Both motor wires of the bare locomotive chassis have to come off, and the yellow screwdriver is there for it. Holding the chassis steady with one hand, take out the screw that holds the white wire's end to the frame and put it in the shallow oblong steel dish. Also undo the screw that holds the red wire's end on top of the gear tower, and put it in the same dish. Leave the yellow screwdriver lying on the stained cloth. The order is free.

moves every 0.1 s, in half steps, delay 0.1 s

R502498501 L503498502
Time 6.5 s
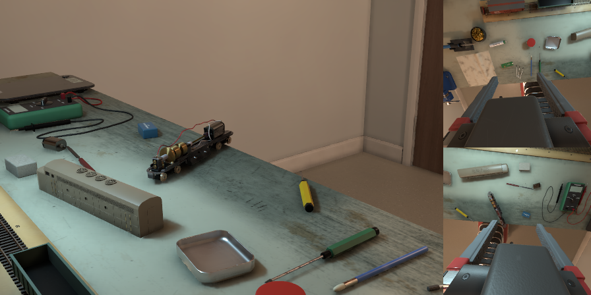C519 R462501459500600500443500582080e501439489 L532499339500600500443500582080e577438359

R502498501
Re498494496 L502500501e497494500
R504500501e500492497 L503500500e498492499
Re500486497 Le496490499
Re500482497 Le498486499
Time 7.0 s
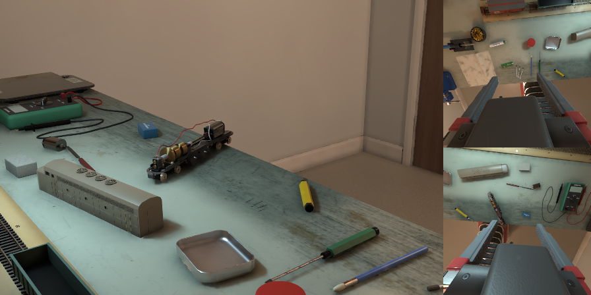C519 R461501459500600500443500582080e501438489 L532500339500600500443500582080e577437359

Re501480496 Le498482499
Re500476497 Le499480502
Re500474497 Le499478502
R502496501e500476497 L502498501e497480500
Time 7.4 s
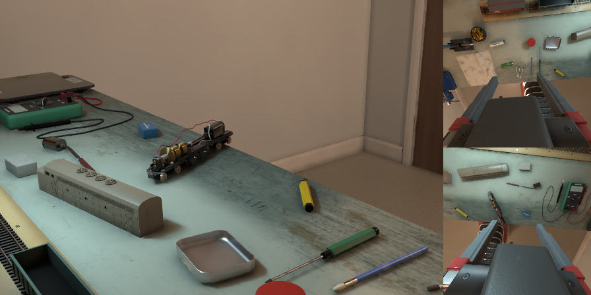C519 R462501459500600500443500582080e501435489 L533500339501600500443500582080e577435359

Re500480497 L502496501e497484500
R502494501 L503496502e497486500
hold
hold
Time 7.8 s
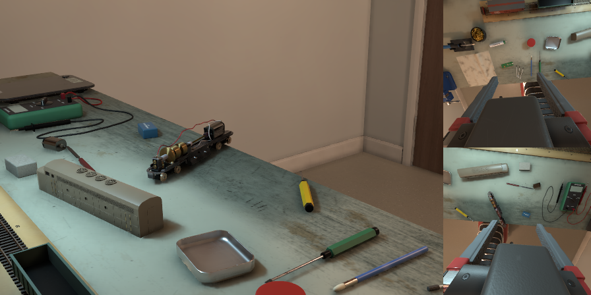C519 R462501459500600500443500582080e502432489 L532500339500600500443500582080e577432360

hold
hold
L501514521503494500460
L501532541504486498460
L497552566508478496460
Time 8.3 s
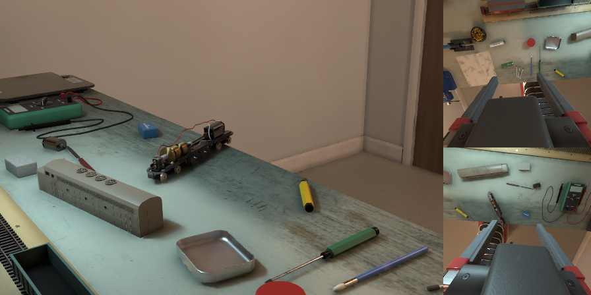C519 R462501459500600500443500582080e502432489 L532501340500600501441500581072e578433360

L494566582509472495468
L494574592512468494500
L493578599512466494500
L493580599512466494500
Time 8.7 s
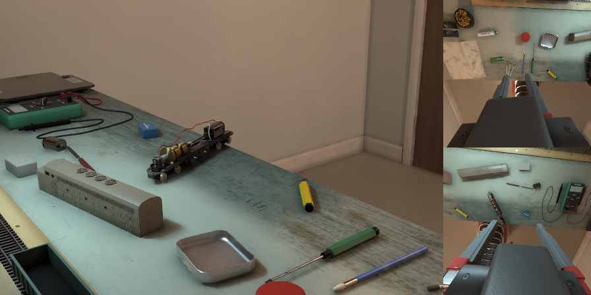C519 R462501460500600500443500582080e502432489 L531512353503600506429498571032e576441365

L494578602512466494500
L493572593512468494500
Re497500495 L492566588511470496500e477516530
L495568588512472494500e465488531
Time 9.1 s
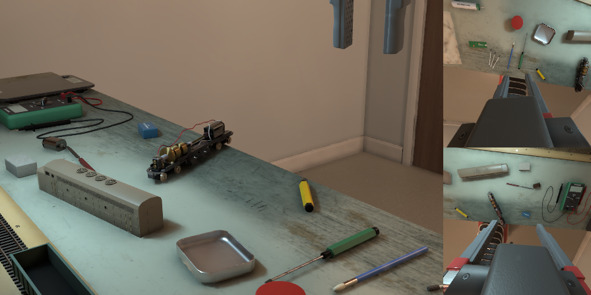C519 R462501460500600500443500582080e502432489 L530523367504599513418496558032e574447370

Re497494495 L494570589509470495500e459486539
L495574590511466493500e462508539
L493576593511464496500e466528540
L493578599512464494500e470546538
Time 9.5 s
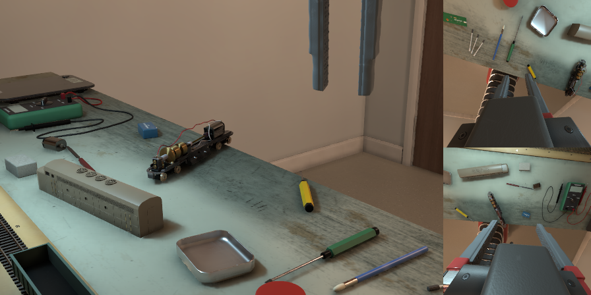C519 R461501459500600500443500582080e502432489 L528535381506598520410496543032e569446376

L492578601512464494500e472550539
L492578598512466494500
L493576593511468496500
L492570588511470496500e469546537
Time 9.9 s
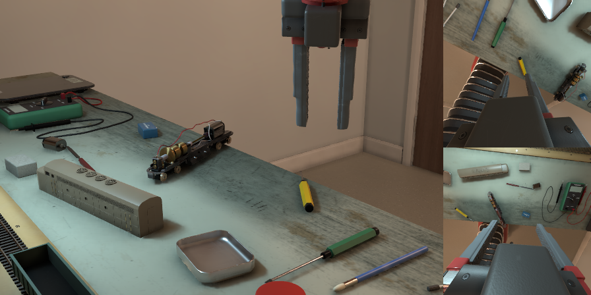C519 R462501460500600500443500582080e502432489 L527549397505596528403498524032e564454382

L497562579509474495500e466536537
L496546558507480498500
L500526533
L502510514500494500500
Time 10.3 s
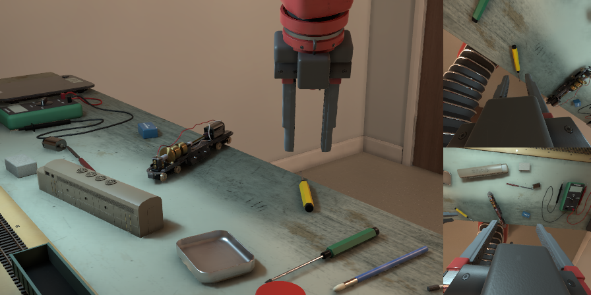C519 R461501460500600500443500582080e502431489 L525560411503594534400500509032e559460388

hold
hold
hold
hold
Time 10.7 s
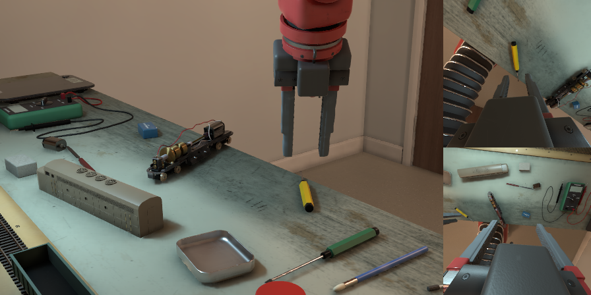C519 R461501460500600500443500582080e502431489 L525561412502594534400500506032e559461389

hold
L503496500
L506494499
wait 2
L502496501
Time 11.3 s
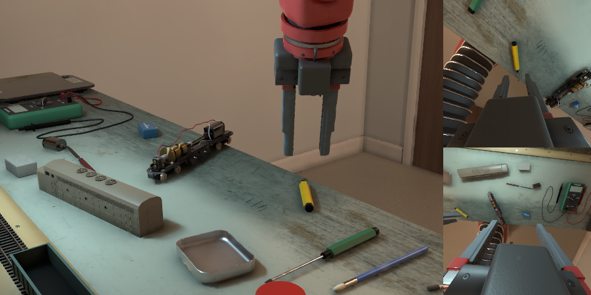C519 R461501460500600500443500582080e502431489 L525561412502594534400500506032e559461389

hold
hold
L502518507
L503540512
L505552517
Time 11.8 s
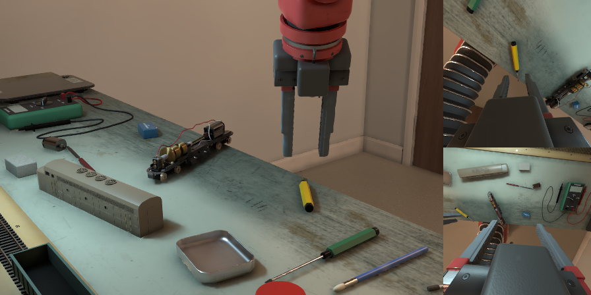C519 R462501460500600500443500582080e502431489 L525562413502594534400500506032e559461390

L505552517
L505546514
L503538512499498502500
L504524508
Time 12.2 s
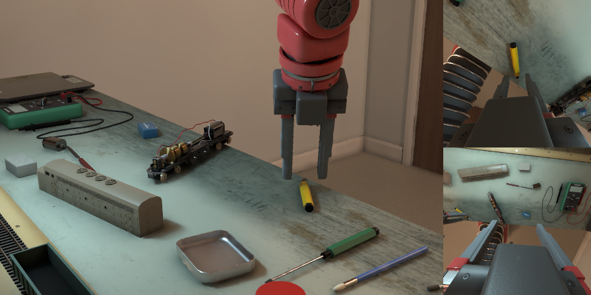C519 R461501460500600500443500582080e502431489 L525571415503594534400500506032e557468391

hold
hold
L503498500500500500468
hold
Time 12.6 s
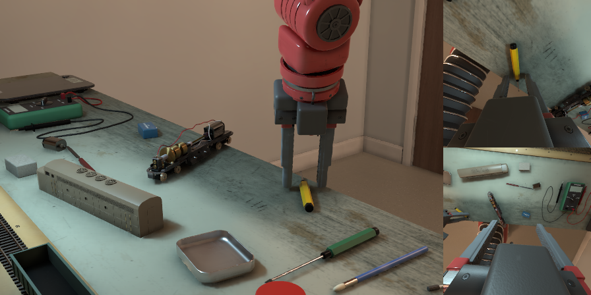C519 R461501460500600500443500582080e502431489 L525574416502594534400500506032e556470392

hold
hold
hold
hold
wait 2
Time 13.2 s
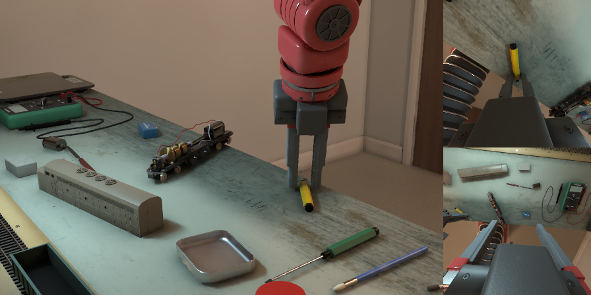C519 R461501460500600500443500582080e502431489 L525574416502594534400500506012e556471392

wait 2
R504498498
R503500492500496500500
R506504482500492503500e498512480
R509510466500484503500
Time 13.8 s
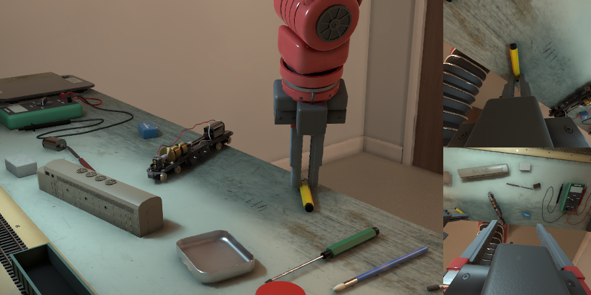C519 R461501459500600500442500581080e502432489 L525574416502594534400500506010e556471392

R514518450499478504500
R516524434499470504500
R523530422501466506500
R529534411501462506500
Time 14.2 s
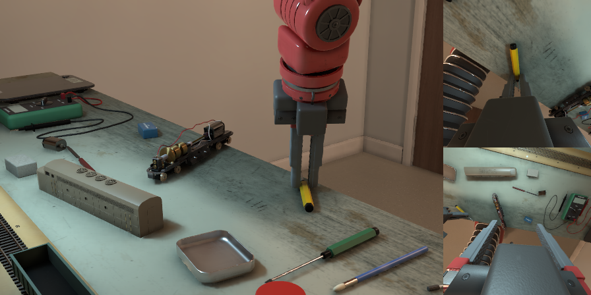C519 R463505451498600500432499573080e502434484 L525574416502594534400500506010e556471392

R537538404498460506500e527590417 Le497504498
R542540401498460506500e536608412
R552546401496462505500e548616410
R561554406499464502500e556600406
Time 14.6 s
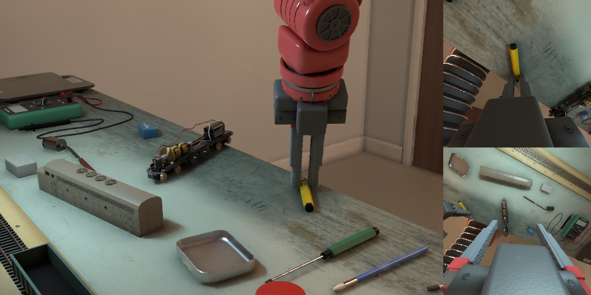C519 R468510436495600499417497556080e506441473 L525574416502594534400500506010e556470392

R567554415500466500500e555582411
R571554426501470498500e556570419
R572552437501472498500e561564429
R572550450502476497500e561556439
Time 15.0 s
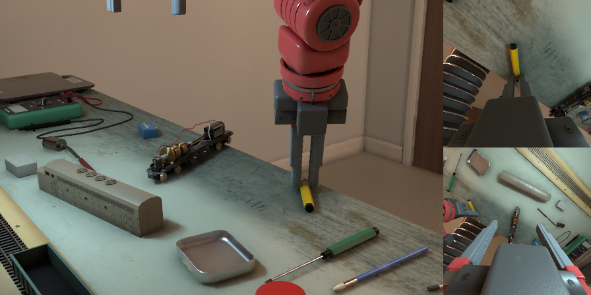C519 R478520422496600498408497540080e515456459 L525574416502594534400500506010e556470392

R570546463502480497500e558550446
R564544474504484495500e550544455
R555536482504488495500e541536464
R544526489504492495500e528526474 L502498501
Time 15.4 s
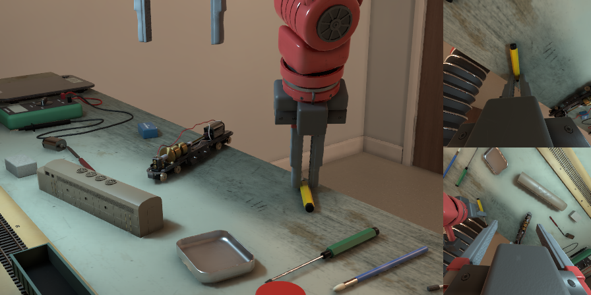C519 R489528415499600498404499529080e525465450 L525574416502594534400500506010e556470392

R529514495e518516484
hold
R509502502
hold
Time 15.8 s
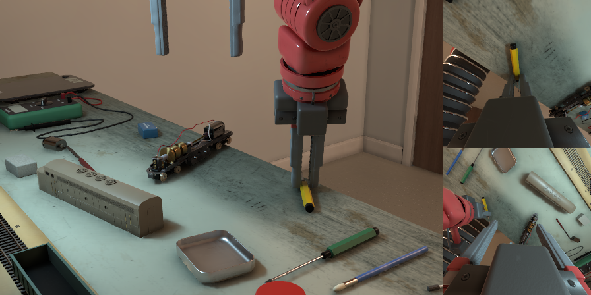C519 R493530414500600500404500526080e529468447 L525574416502594534400500506010e556470392

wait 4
R506496502
hold
hold
hold
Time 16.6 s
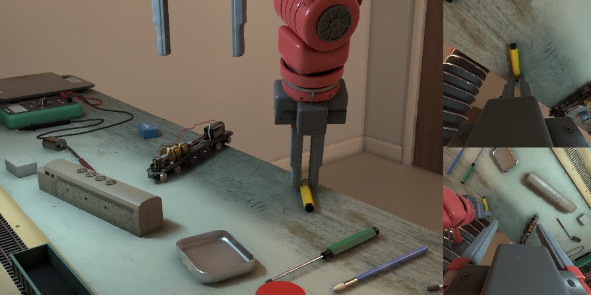C519 R493530414500600500404500526080e530468447 L525574416502594534400500506010e556470392

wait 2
Le515514494
Re494502498 Le522524492
Le531530489
L502498501e531538489
Le528534494
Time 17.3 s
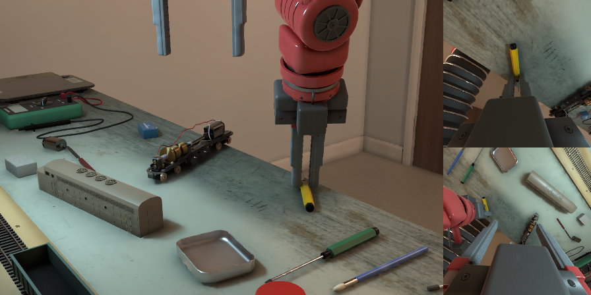C519 R493530414500600500404500526080e530468446 L525574416503594534400501506010e558472391

Le530538498
Le526534500
Le522536502
Le521536506
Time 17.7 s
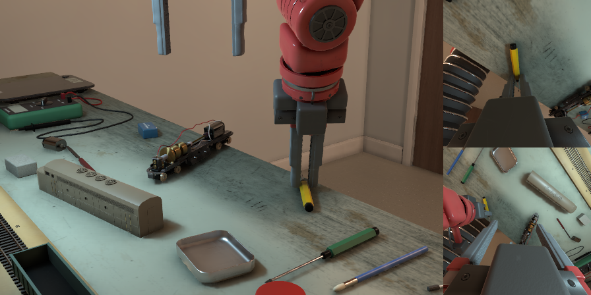C519 R493530414500600500404500526080e530468446 L525574416502594534400500506011e563478390

R503498502 Le518536509
L502498501e520538516
Le520538520
Le516538525
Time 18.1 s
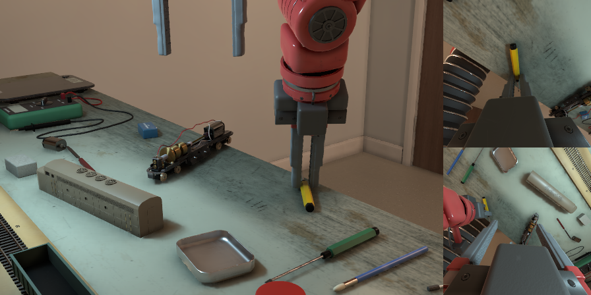C519 R493530414500600500404500526080e530468446 L525574416502594534400500506011e567483391

Le513536528
L500498500499500502500e511534531
Le509534537
Le504532541
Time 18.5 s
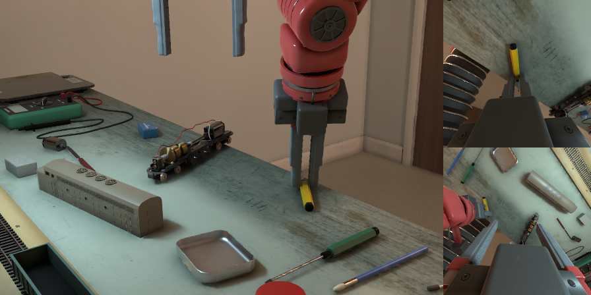C519 R493530414500600500404500526080e530468446 L525573416502594534400500506011e569488396

L504498501e500532546
L503498500500500500500e496532548
R503498502500498500460 L504498501e495528542
R502498501500498500460 L502482504e494512536
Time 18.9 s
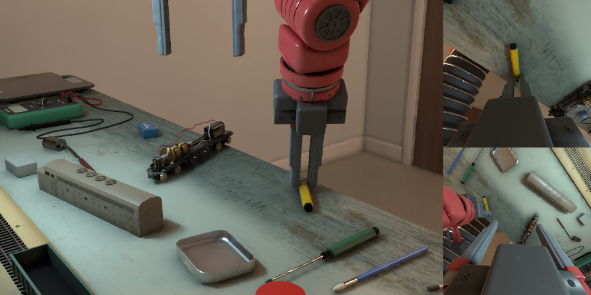C519 R493530414500600500404500526080e530468447 L525573416502594534400500506011e570493403

R502498501500500500460 L499456502e491492528
R502498501500500500460 L490428500499502502500e489476530
R504498501500500500465 L487414500496506505500e483470535
L482424501491512511500e487472543
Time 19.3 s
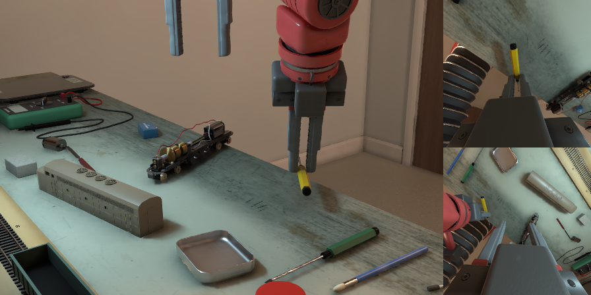C519 R493530414500600500403500526033e530468447 L524565416501594534400498506011e569492411

Re494502498 L480446500485520519500e491486557
R503498502e494502498 L480470497480524525500e499504566
Re497500500 L480486497478528528500e507514566
Re496500502 L479494494475530531500e514518567
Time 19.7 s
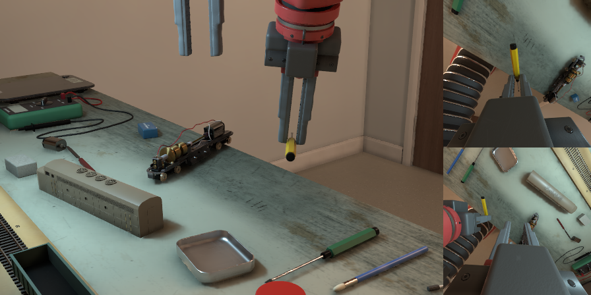C519 R493530414501600500403500526026e530468446 L520558415492596526403487519011e568491422

L478496496475532531500
L478496496474532533500
L478496496474530533500
L477494494474530533500
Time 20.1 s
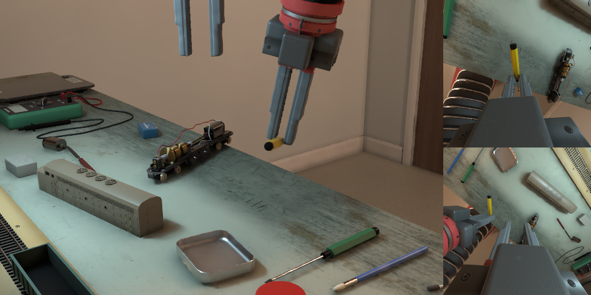C519 R493530414500600500403500526026e530468447 L517558415480597517410476536011e571493429

L478496496475530531500
L475494496477530533500
L475494496477530533500
L477494497477530533500
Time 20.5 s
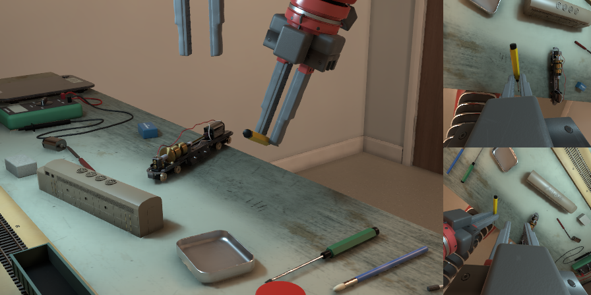C519 R493530414500600500403500526026e529468447 L512557414463593508425465556011e577497438

L478492496474530533500
L477492500474530533500
L476490499476530534500
L477492500477530533500
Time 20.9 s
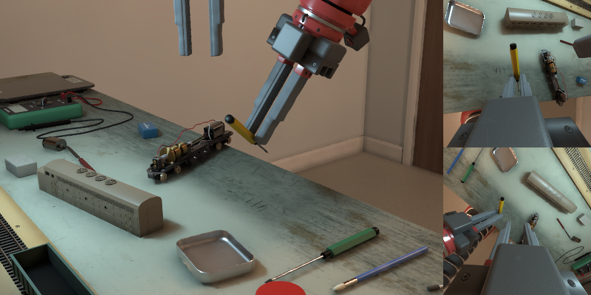C519 R493530414500600500403500526026e529468447 L508556413450586504441463571011e581500442

L478492498477530533500
L478490498477530533500
L478490498476530534500
L479492501477530533500
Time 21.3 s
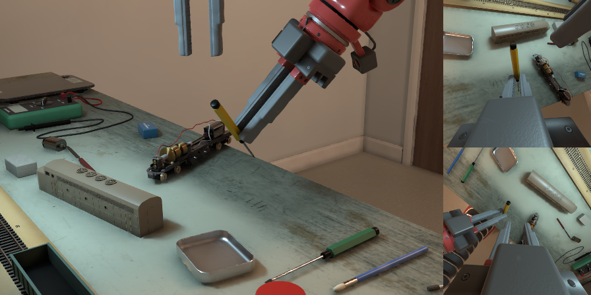C519 R493530414500600500403500526026e529468447 L504555413435576503461464585011e586505443

L480490502477530533500
L479488504477530533500
L480488502476532534500
L479488501476530534500
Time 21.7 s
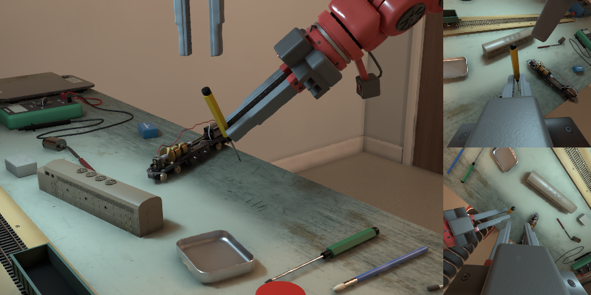C519 R493530414500600500403500526026e529468447 L500554413423564506483470594011e591512441

L482490501477530533500
L482490501477530533500
L482488504477532533500
L483490505478530531500
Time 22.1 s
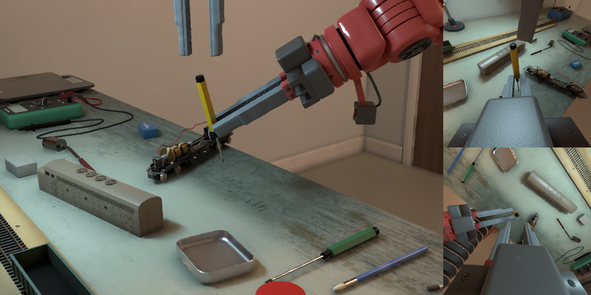C519 R493530414500600500403500526026e529468447 L497553413414550512504482598011e595519436

L486490505479528530500
L486490502482524526500
L489490501486520522500
L493492502490514515500
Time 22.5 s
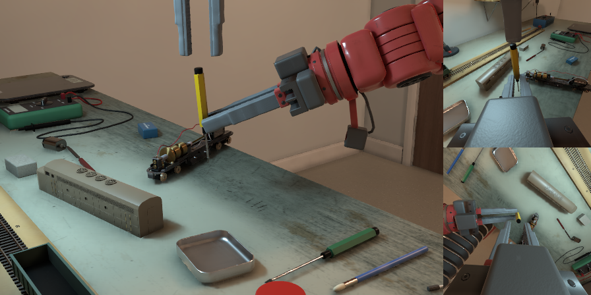C519 R493530414500600500403500526026e530468447 L494552414410538521521496598011e598524428

hold
hold
L502498501
hold
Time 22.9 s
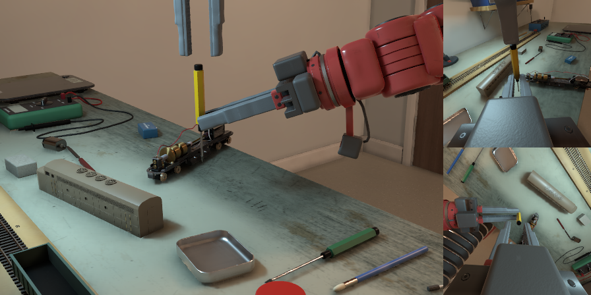C519 R493530414500600500403500526026e530468447 L493551414409534524526500597011e598526424

hold
hold
hold
L503500502
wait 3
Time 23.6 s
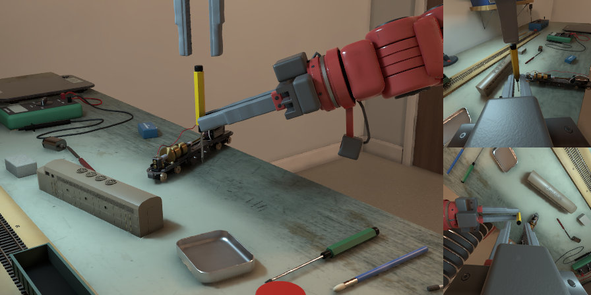C519 R493530414500600500403500526026e529468447 L493551414409534524526500597011e598526424

R500516503e505518494
R496534505e504534488
R498546506e512546484
R498548506e508546486
R499546504e506540492
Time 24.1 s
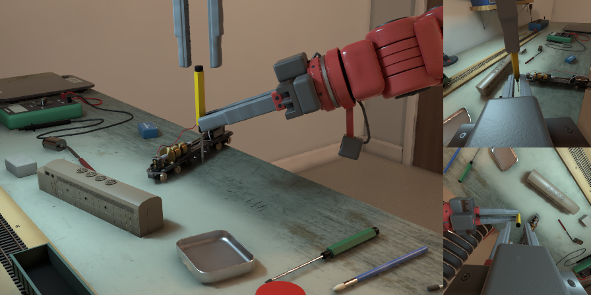C519 R493536414501600500403501526026e531474445 L493551414409534524526500597011e598526424

R500546503
R502544504
R503538502
R503526500
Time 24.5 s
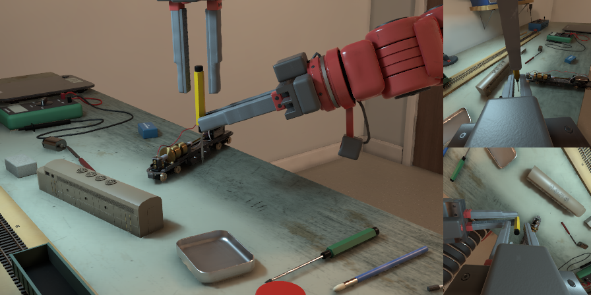C519 R493543415501600500403501526026e531478444 L493551414409534524526500597011e598526424

hold
hold
hold
hold
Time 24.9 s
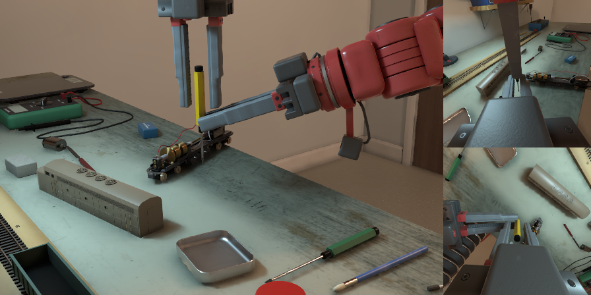C519 R493546415500600500403500526026e532480445 L493551414409534524526500597011e598526424

hold
R502498501500500500474
hold
hold
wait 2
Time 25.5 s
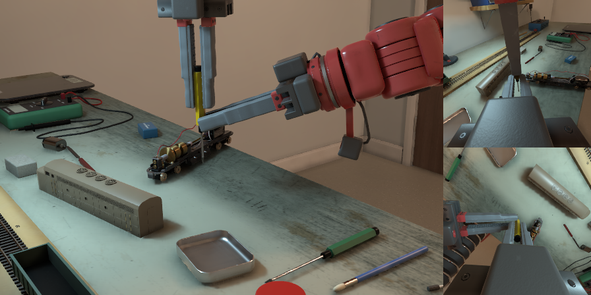C519 R493546415501600500403501526010e531480445 L493551414409534524526500597011e598526424

hold
hold
hold
L502498501500500500524
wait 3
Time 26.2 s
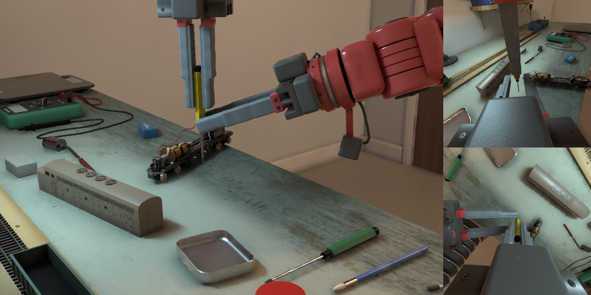C519 R493546415501600500403501526010e531480445 L493551414409534524526500597033e598526424

hold
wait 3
R486492514
R468488528 L506496502499500502466
R451488543499498502500 L521494506499502502500
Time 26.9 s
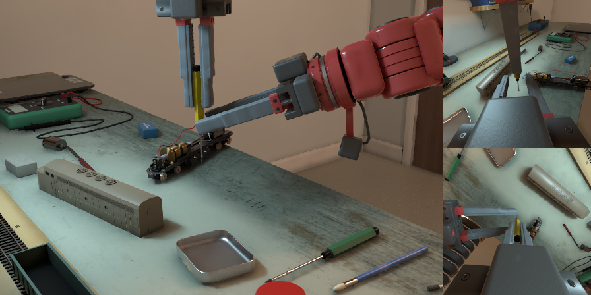C519 R492546415501600500403500526010e531480445 L493551414409534524526500597035e598526424

R445490548499496502500e443480547 L534494514493504502500
R445492548499494502500e440478550 L532494520485510506500
R445494548500494500500e434472555 L520492523473518512500
R452496541500494500500e442474548 L507496526466524514500
